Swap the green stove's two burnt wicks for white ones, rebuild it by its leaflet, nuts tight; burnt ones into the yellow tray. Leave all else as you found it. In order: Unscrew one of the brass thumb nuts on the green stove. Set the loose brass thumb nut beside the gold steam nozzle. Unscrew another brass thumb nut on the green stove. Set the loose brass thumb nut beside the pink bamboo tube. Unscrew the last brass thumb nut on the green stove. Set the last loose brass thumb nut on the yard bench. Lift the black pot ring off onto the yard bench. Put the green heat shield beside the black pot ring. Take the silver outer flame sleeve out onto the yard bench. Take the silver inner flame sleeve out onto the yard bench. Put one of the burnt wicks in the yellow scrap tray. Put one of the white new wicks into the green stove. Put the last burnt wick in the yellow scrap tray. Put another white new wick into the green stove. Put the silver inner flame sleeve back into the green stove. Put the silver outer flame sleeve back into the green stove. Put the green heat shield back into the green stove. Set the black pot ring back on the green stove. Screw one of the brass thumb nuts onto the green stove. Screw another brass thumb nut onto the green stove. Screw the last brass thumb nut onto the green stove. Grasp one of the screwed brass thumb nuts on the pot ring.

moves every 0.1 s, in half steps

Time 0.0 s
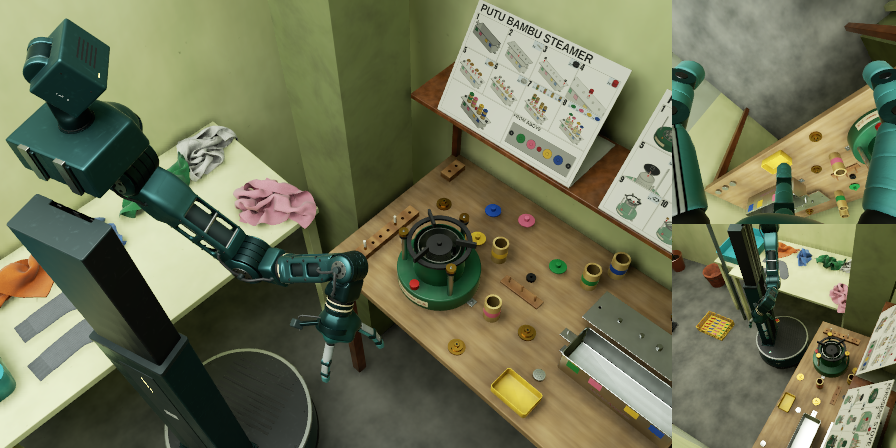C551 R459842425500600500548500588148t500416653i573542653m427542653e409805464

hold
R498514509500504494500t500506500i495497500m505497500
R494538524499508489500t500512500i490494500m510494500
R485566546499516480500t500511500i490494500m510494500
R477586565498524469500t500509500i491495500m509495500
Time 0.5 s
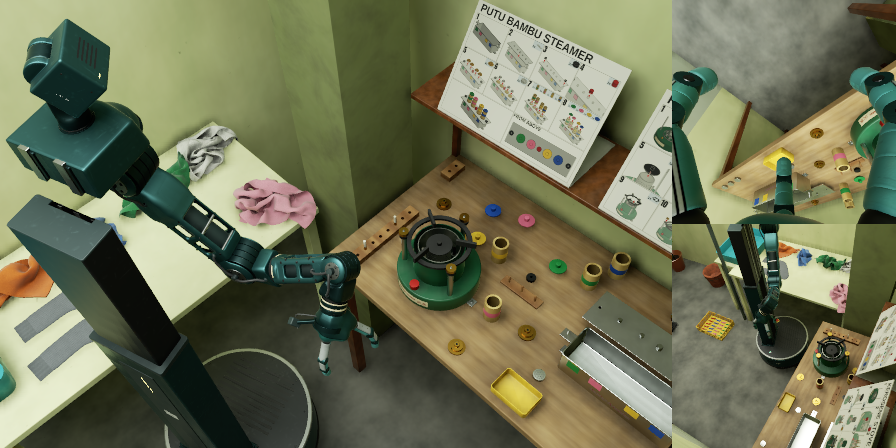C551 R457852431511599499555495584127t500428653i562536653m438536653e403811467

R466592580502532462500t500506500i491495500m509495500
R457586590506538457500t500505500i491495500m509495500
R452574599512544454500t500505500i491495500m509495500
R450558606520550454500t500507500i491495500m509495500
R452538613529558456500t500508500i490494500m510494500
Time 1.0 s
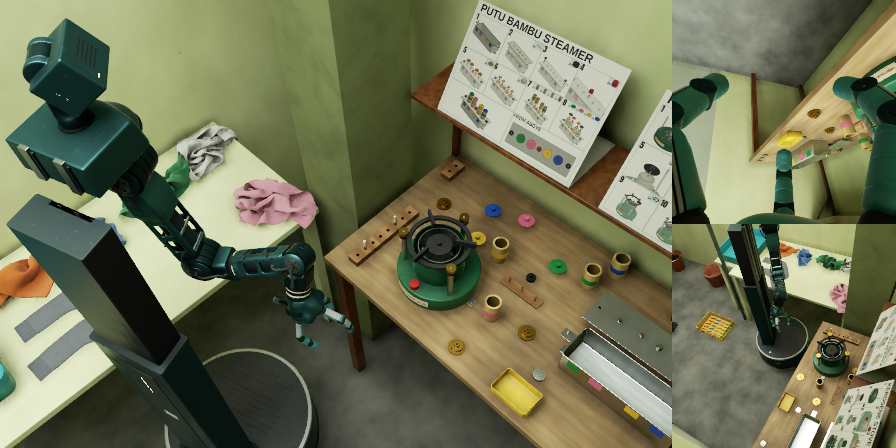C551 R447871457548588496574462555100t500438653i549528653m451528653e373826481

R455522619536566460500t500508500i490494500m510494500
R456510621545570468500t500508500i490494500m510494500
R456500624551572479500t500508500i490494500m510494500
R454496623553572491500t500508500i489494500m511494500
R453494622553570504500t500509500i489494500m511494500
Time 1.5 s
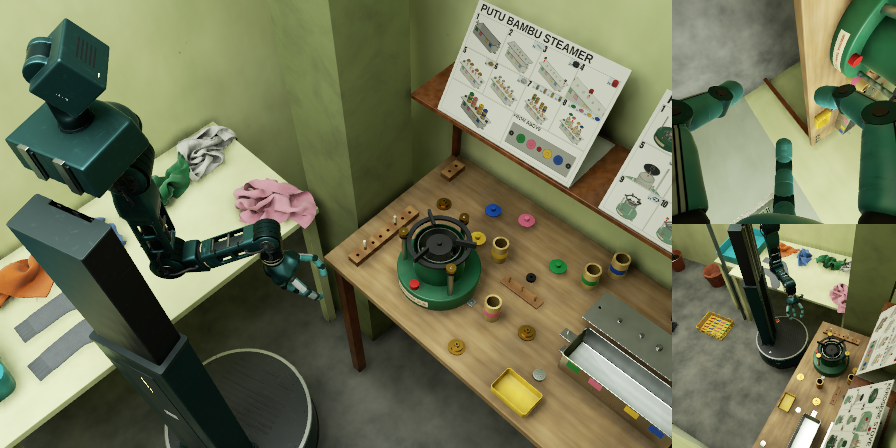C551 R435872489561579491577439483067t500451653i533519653m467519653e350828485

R448492618548566516500t500512500i489494500m511494500
R444490616541562526500t500512500i495497500m505497500
R440488615533558532500t500513499i496498499m504498499
R438484614526554537500t500503499i497498499m503498499
R437478610519554536500t500513495i481489491m519489491
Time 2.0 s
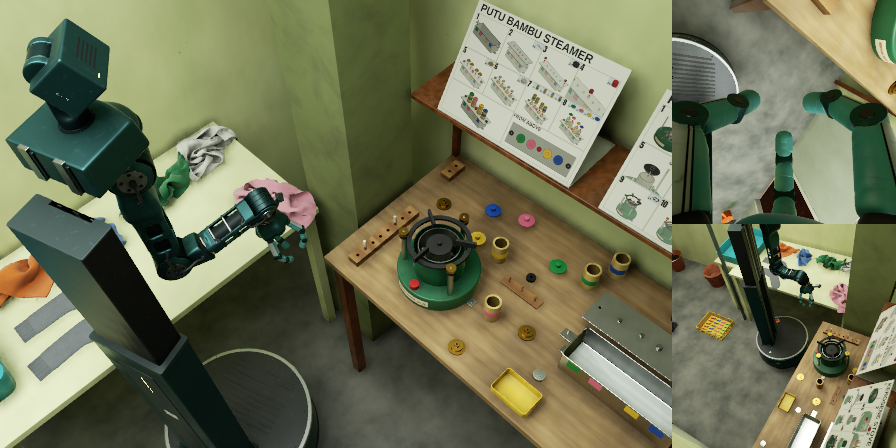C551 R419869518534593489563469428043t500466652i524514652m476514652e352829485

R435472608513554533500t500503500i499500500m501500500
R437466610509554529500t500502501
R439462609507556525500t500500502
R442460612507558519500t500513495i484491492m516491492
R447458613509558511500t500501501i502501501m498501501
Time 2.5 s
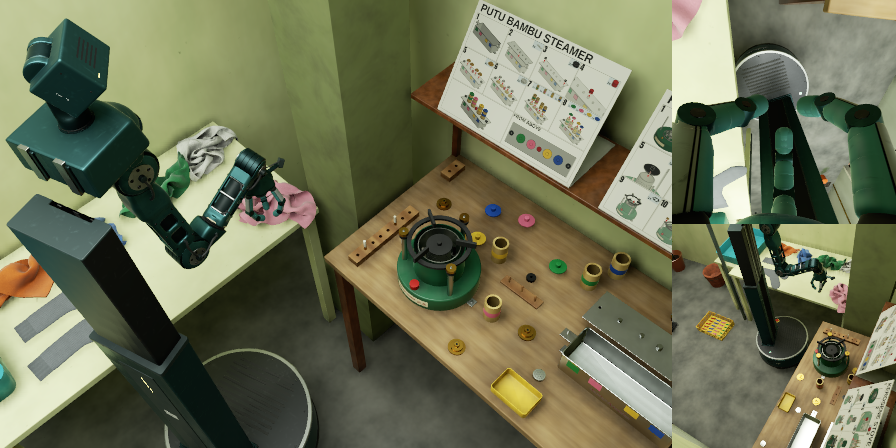C551 R401860546506599485524484404021t500477650i515509649m485509649e361828492

R451454615513556506500i505503502m495503502
R452454613519552503500t500494503
R457460596521544503500
R467468573519532503500
R481480542513518501500
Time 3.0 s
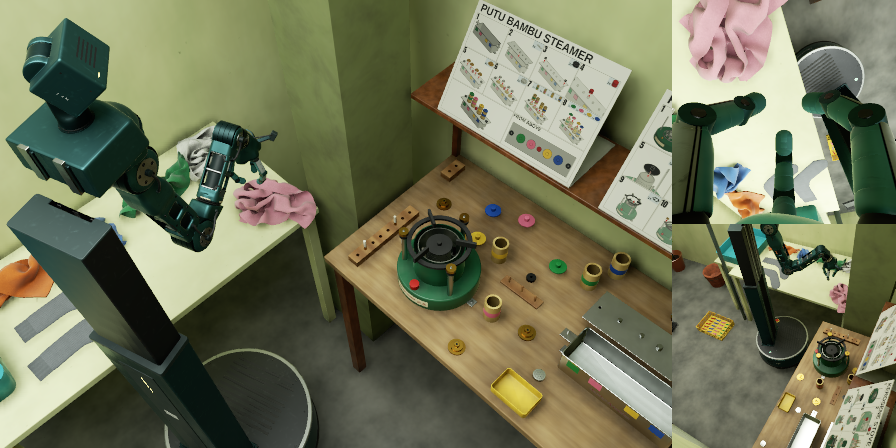C551 R391851570500600498488498401039t500472653i524514653m476514653e363826503

R492492517
hold
hold
hold
B500500494
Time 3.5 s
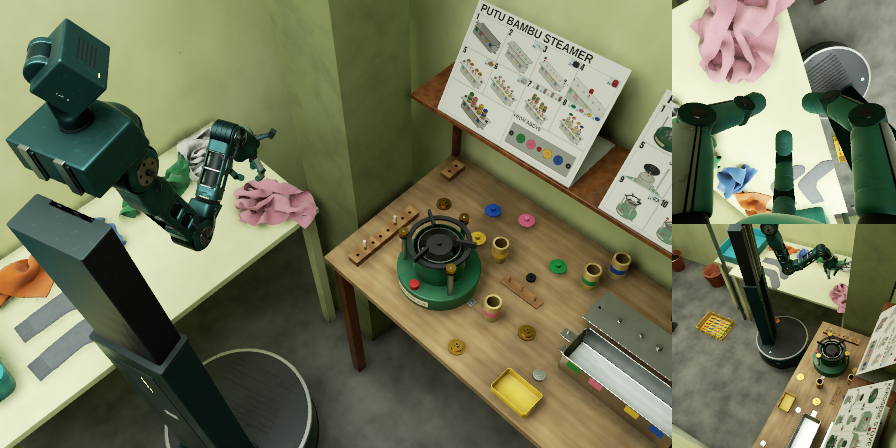C551 R390850572500600500485500401040t500472653i524514653m476514653e363826504

B500500479
R501500499 B500500461
B500500448
B500500445
B500500452
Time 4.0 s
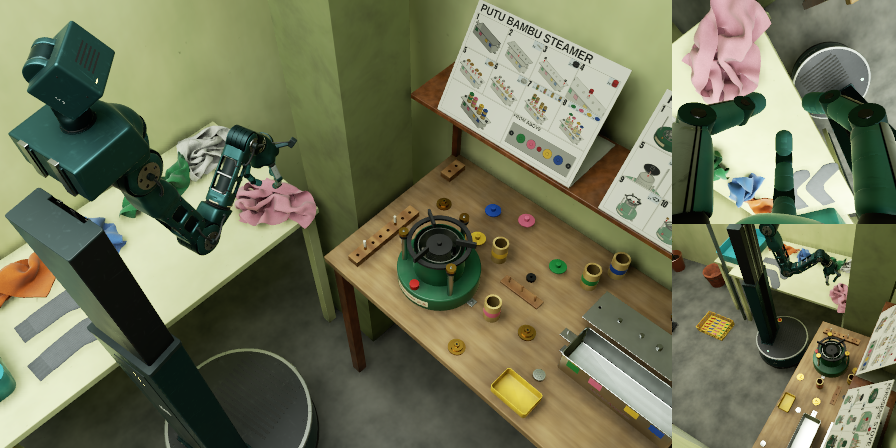C551 R404850565500600500472500404040t500472653i524514653m476514653e367826501

B500500469
hold
B500500499
B500500500
R499500501 B500500497
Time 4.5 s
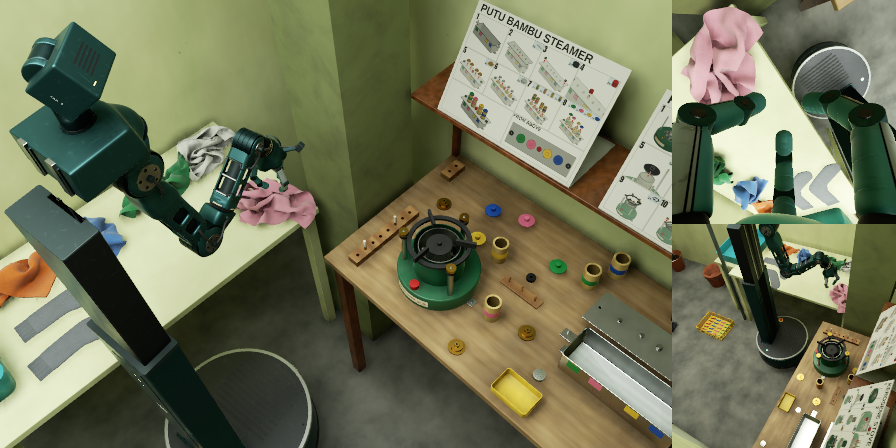C551 R409850561500600500466500406040t500472653i524514653m476514653e369826499

B500500494
B500500492
B500500491
B500500490
B500500488
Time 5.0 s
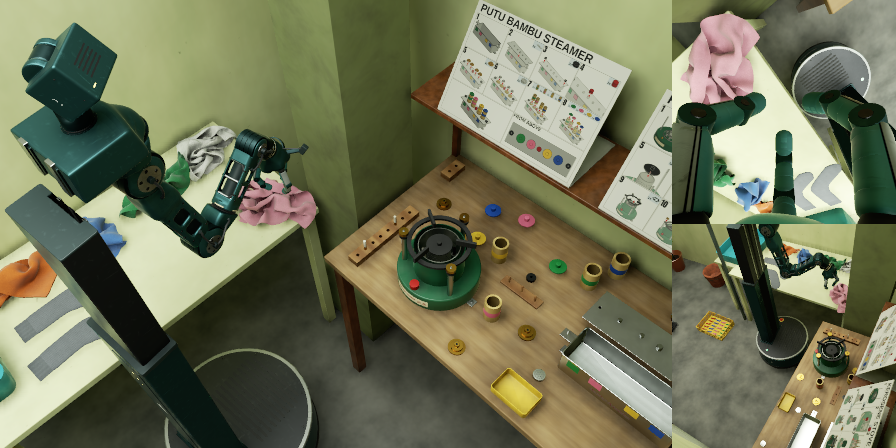C551 R412850559500600500464500407040t500472653i524514653m476514653e370826499

B500500487
B500500486
B500500485
B500500484
B500500483
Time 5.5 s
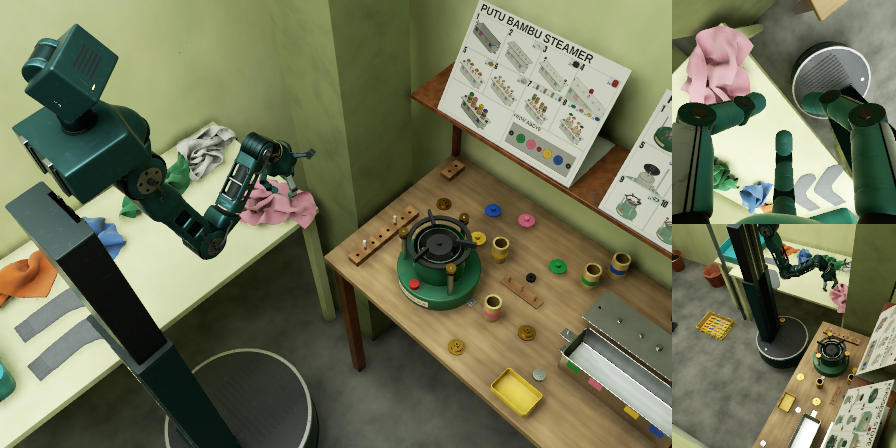C551 R417850555500600500458500409040t500472653i524514653m476514653e372826497

B500500483
B500500483
B500500482
B500500481
B500500481
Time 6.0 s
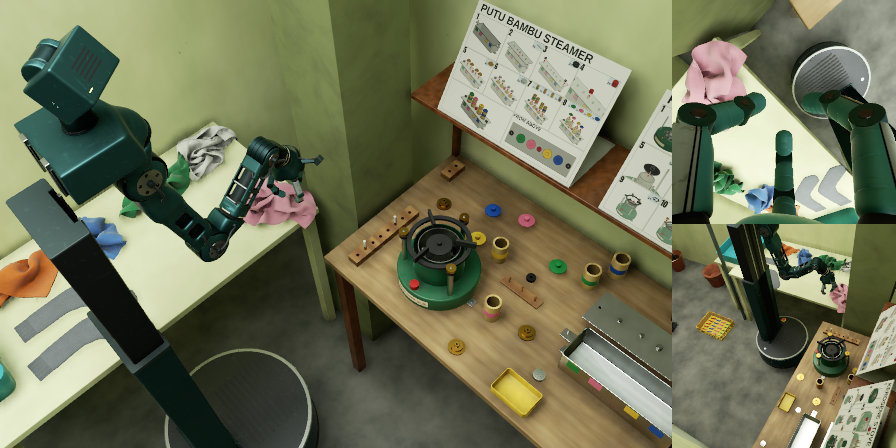C551 R423850550500600500452500412040t500472653i524514653m476514653e374826496

B500500482
B500500482
B500500482
B500500483
B500500484
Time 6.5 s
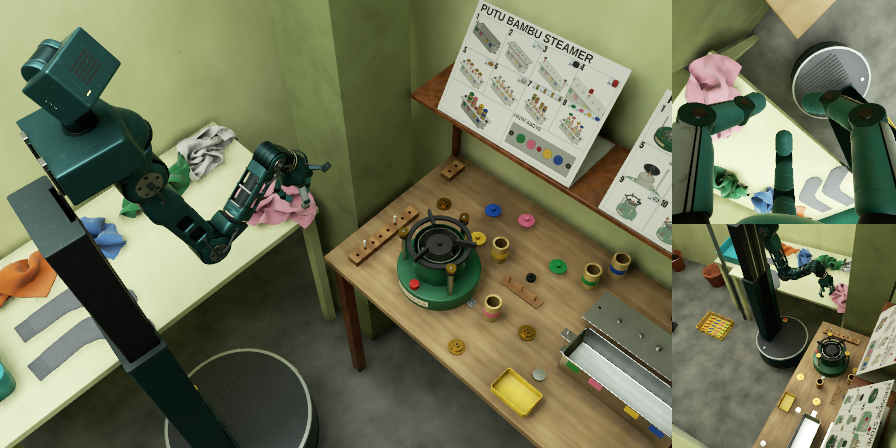C551 R428850545500600500447500415040t500472653i524514653m476514653e375826494

B500500484
B500500485
B500500486
B500500487
B500500488
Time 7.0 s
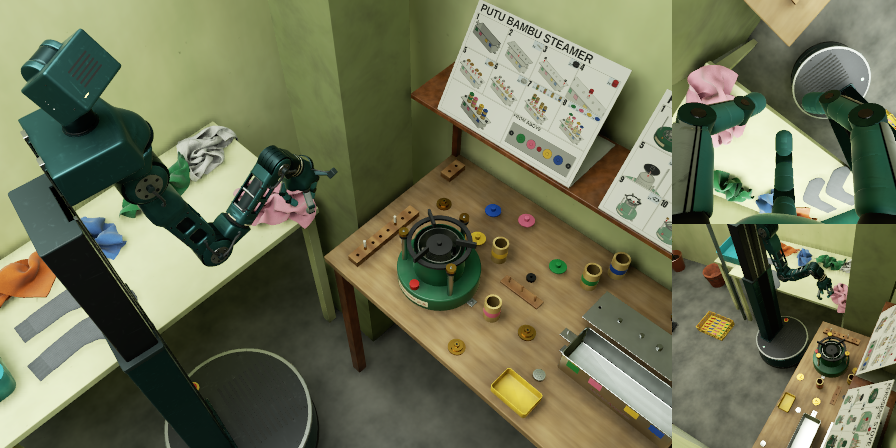C551 R431850541500600500443500418040t500472653i524514653m476514653e377826492

B500500489
B500500491
B500500492
B500500494
B500500495
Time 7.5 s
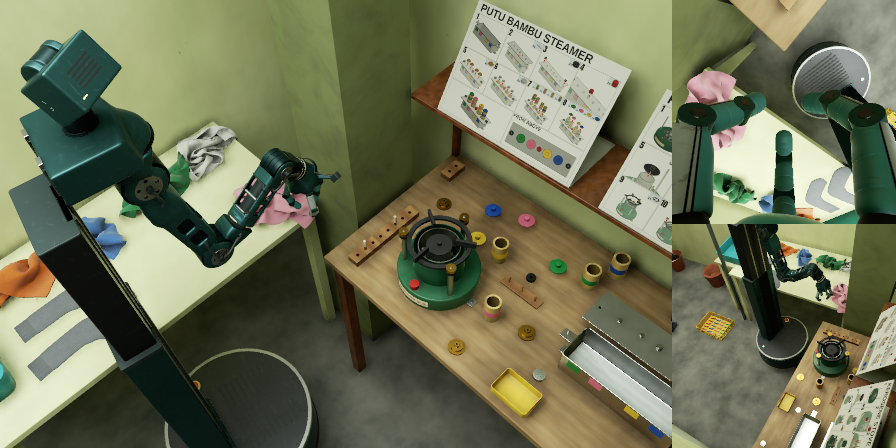C551 R434850538500600500440500420040t500472653i524514653m476514653e377826491

B500500497
hold
hold
hold
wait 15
B500500503
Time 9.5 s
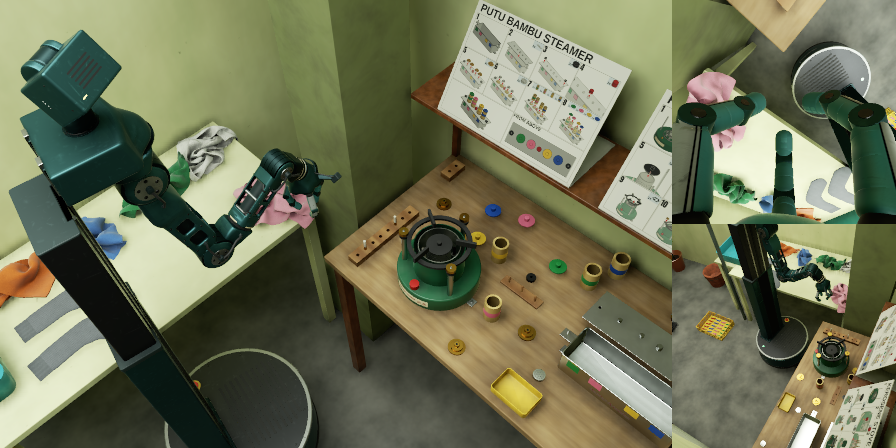C551 R434850538500600500440500420040t500472653i524514653m476514653e377826491

B500500511
B500500522
R499500501 B500500532
B500500541
B500500550
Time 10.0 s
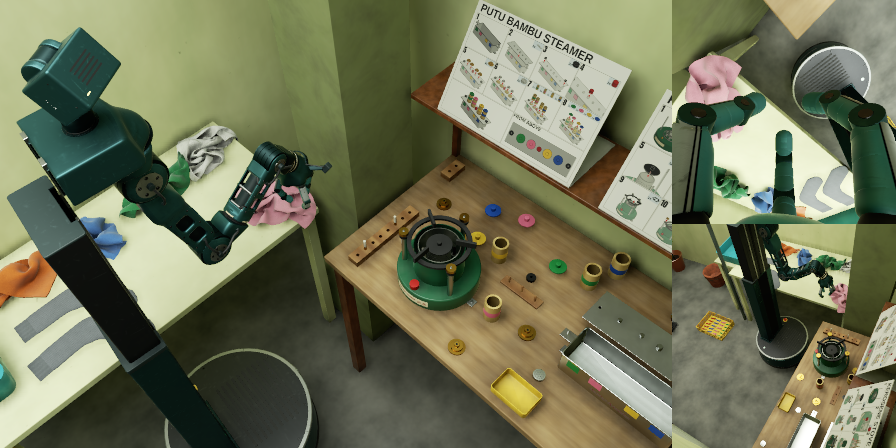C551 R426850547500600500448500414040t500472653i524514653m476514653e375826493

R499500501 B500500559
B500500566
B500500572
B500500576
B500500580
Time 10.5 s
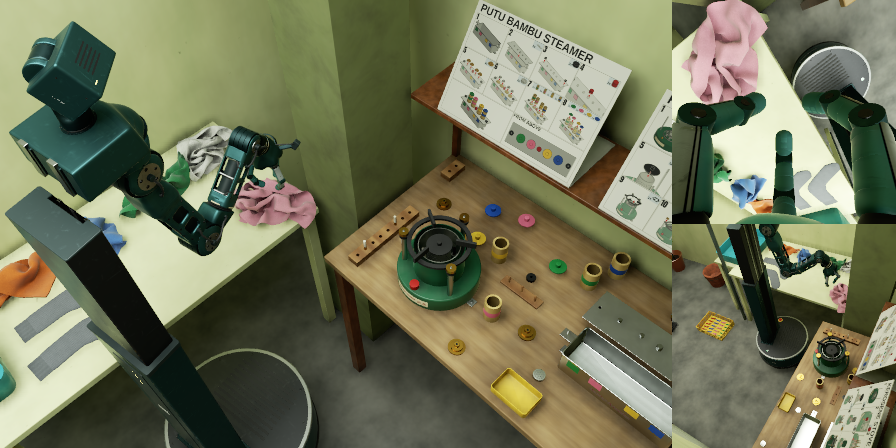C551 R404850565500600500472500404040t500472653i524514653m476514653e368826500

B500500582
B500500584
B500500583
B500500582
B500500579
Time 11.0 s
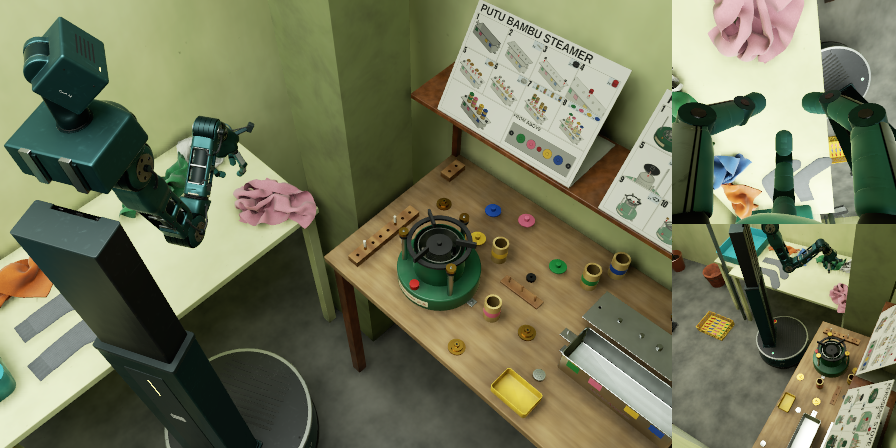C551 R372850578500600500501500400040t500472653i524514653m476514653e358826506

B500500575
B500500569
B500500563
B500500556
B500500548
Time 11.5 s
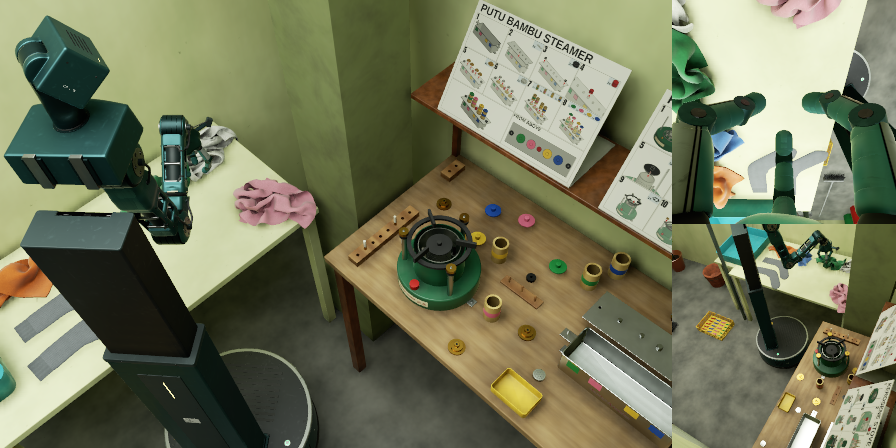C551 R346850582500600500525500403040t500472653i524514653m476514653e348826508

B500500538
B500500528
B500500518
R503500500
B495500496
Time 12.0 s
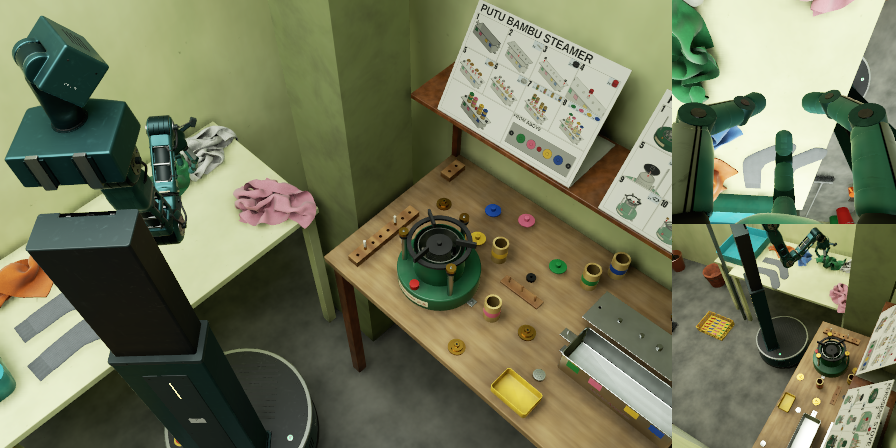C551 R337850581500600500532500405040t500472653i524514653m476514653e344826508

B486500484
B475501472
R502496491 B464501460
B455502451
B446503442
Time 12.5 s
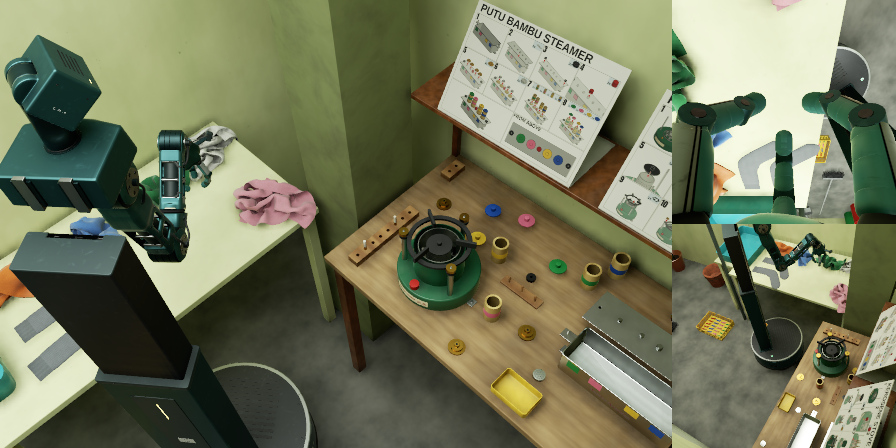C551 R351850564500600500519500402040t500472653i524514653m476514653e348826494

R501498496 B440504434
B435504430
B432504427
B430505426
B431505425
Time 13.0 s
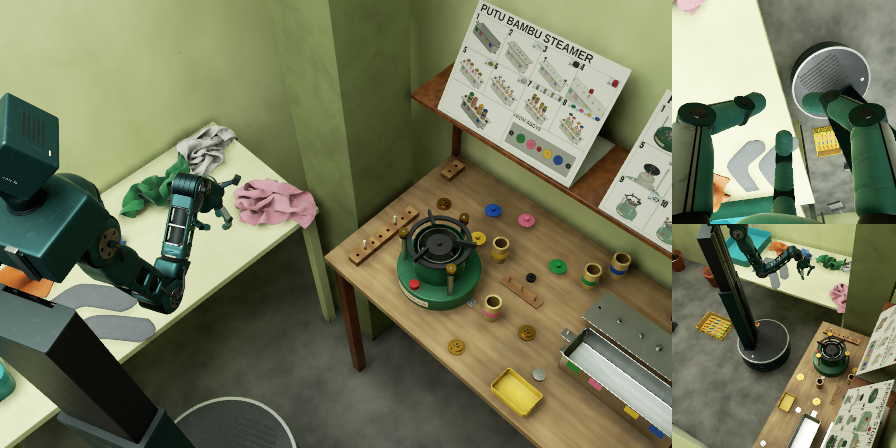C551 R371850524500600500493500400040t500472653i524514653m476514653e349826458

B433505428
B437504433
B443504440
B451503448
R500502506 B460502457
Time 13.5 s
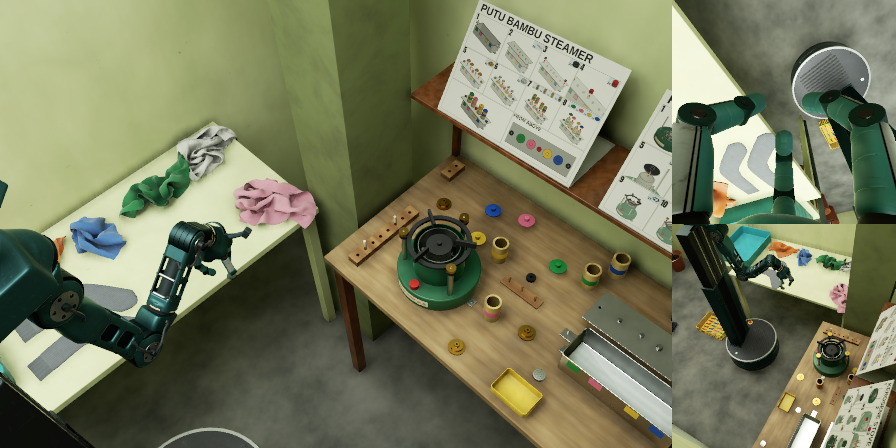C551 R379849489500600500472500404040t500472653i524514653m476514653e342826426

B470502469
R502502507 B480501479
hold
R502502507 B502501496
B512501491
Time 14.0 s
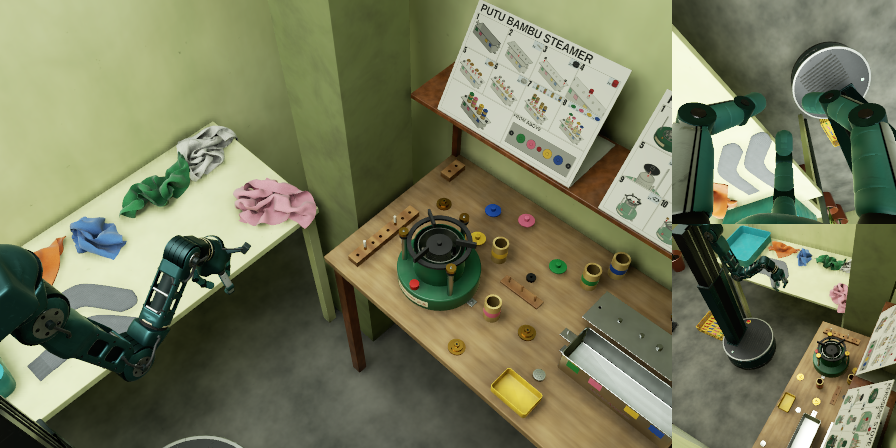C551 R379849479501600500466500406040t500472653i524514653m476514653e339826418

B521500481
B529500472
R504502501 B537499466
B545499462
B552498457
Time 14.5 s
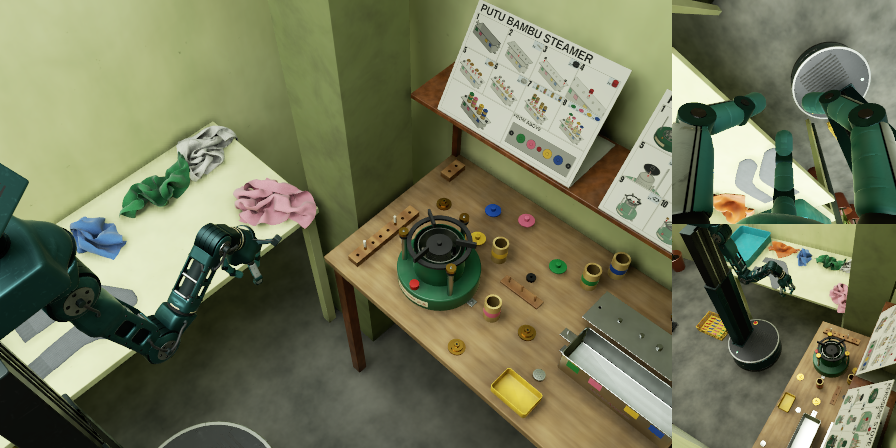C551 R400849486501600500457500410040t500472653i524514653m476514653e352826427

B558498453
R504502501 B563497449
B567496446
B570496444
B572496444
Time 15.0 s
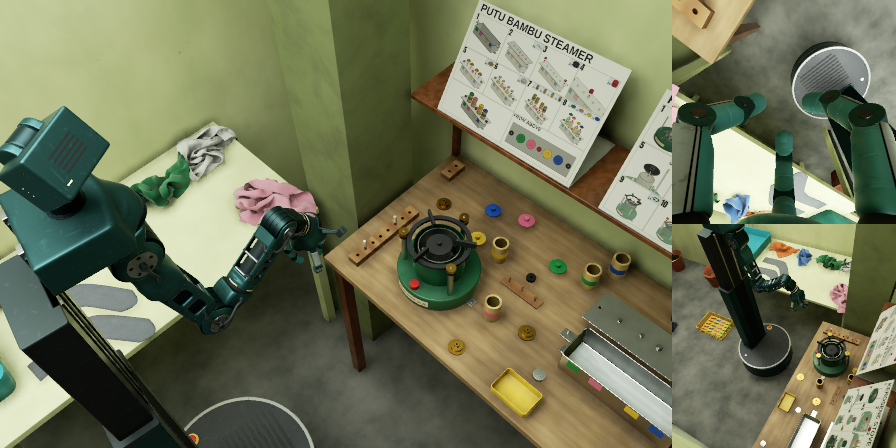C551 R442850493500600500441500419040t500472653i524514653m476514653e382826444

B573495444
B573495443
B572496447
B570496450
B566496451
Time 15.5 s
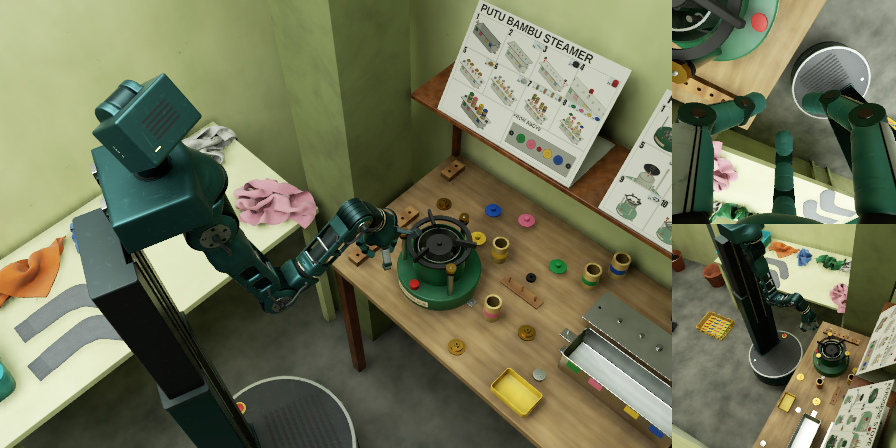C551 R483850492500600500427500431040t500472653i524514653m476514653e419826455

B561496455
B556497460
B550497466
B542498470
R497498500 B534498477
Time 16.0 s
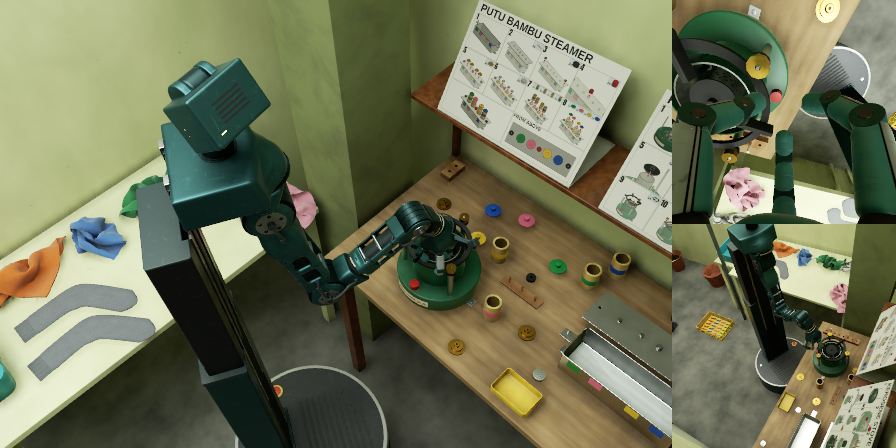C551 R519850486500600500417500444040t500472653i524514653m476514653e448826459

B526499483
R494498500 B518499489
B509499494
hold
hold
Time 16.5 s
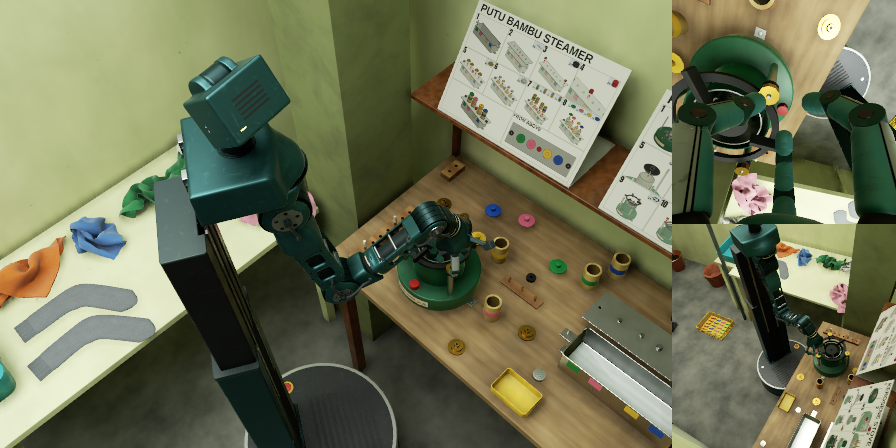C551 R526850484500600500416500446040t500472653i524514653m476514653e457826460

hold
hold
hold
hold
hold
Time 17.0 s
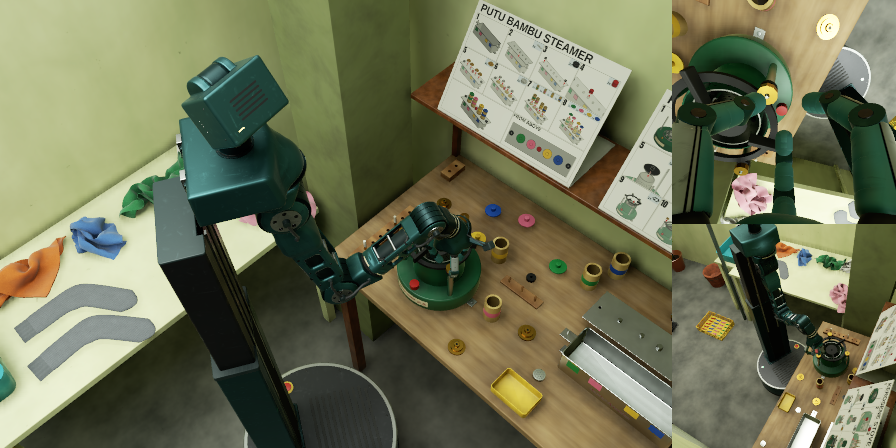C551 R526850484500600500416500446040t500472653i524514653m476514653e456826460

hold
R502514513 B500500500
R507532525500498500500
R509550529
R508558524500498500500
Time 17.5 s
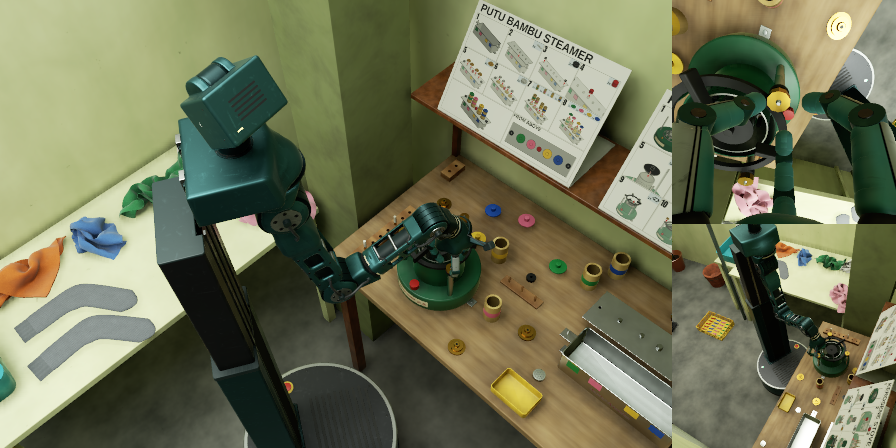C551 R527856488500600500416500445040t500472653i524514653m476514653e456826460

R502552513
R499534504
R499516499
hold
hold
